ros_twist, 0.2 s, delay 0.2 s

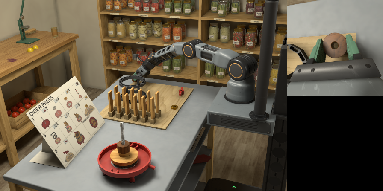R 772 -229 73, 72 7 -69, 9 -100 0, 50. Base. Camera -196 1665 971, 39 -81 -44, -91 -41 -5

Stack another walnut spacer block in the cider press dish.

twist: {linear: {x: -0.077, y: 0.159, z: 0.218}, angular: {x: -0.01, y: -0.01, z: 0.42}}
gripper: {position: 0.044}
cmd_vel: {linear: {x: 0.000, y: 0.000}, angular: {z: 0.00}}
